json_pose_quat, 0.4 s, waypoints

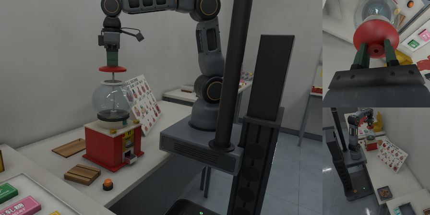R 353 274 393, 0 -1 -100, -69 73 0, 35. Base. Camera -221 855 464, 50 -82 -29, -85 -53 5
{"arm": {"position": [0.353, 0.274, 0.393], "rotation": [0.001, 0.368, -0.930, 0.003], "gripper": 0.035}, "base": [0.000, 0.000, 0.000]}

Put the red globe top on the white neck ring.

{"arm": {"position": [0.353, 0.274, 0.387], "gripper": 0.000}}
